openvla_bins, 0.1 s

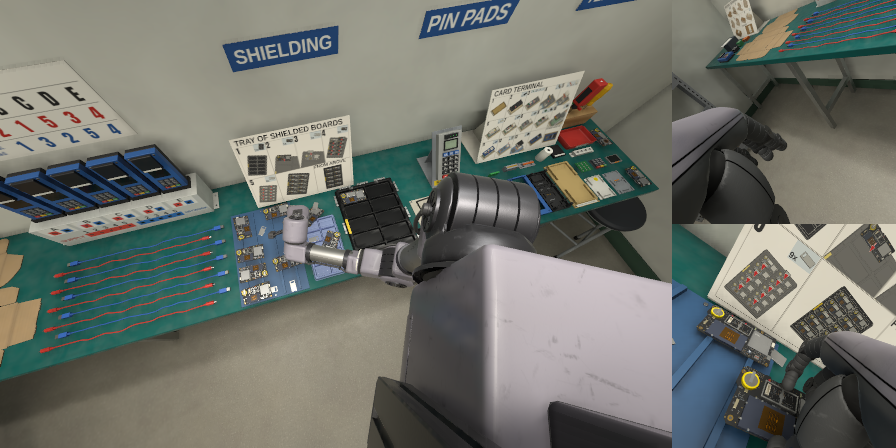R -153 2 939, -1 41 91, -15 -90 41, 26, tips 15 20 109, 24 76 110, 5 45 64, -12 42 57, -27 39 53. L -222 631 490, 0 41 91, 97 22 -10, 96, tips 15 12 123, 26 -105 124, 5 -106 125, -16 -106 122, -40 -102 103. Base. Head -76 66. Camera 900, 0 -41 -91

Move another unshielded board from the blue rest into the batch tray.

145 127 128 128 127 129 28 128 128 128 128 128 128 128 128 128 128 128 128 128 128 128 128 128 128 128 128 128 255 128 128 128 128 128 128 128 128 128 128 128 128 128 128 128 128 128 128 128 128
